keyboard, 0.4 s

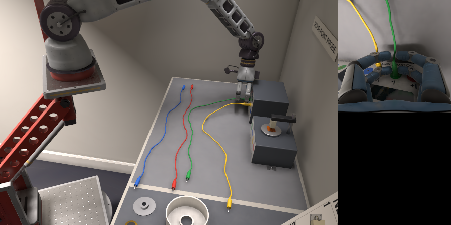R 315 635 1020, -6 96 -27, 28 27 92, 9, tips 19 -14 129, 18 11 129, -18 14 129, -18 -14 129. Base. Camera 675, 0 56 83, 100 -1 0

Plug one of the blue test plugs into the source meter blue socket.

> a1 r7 w2 z16 thumb 1 -1 0 middle 0 5 1 ring 0 -1 0
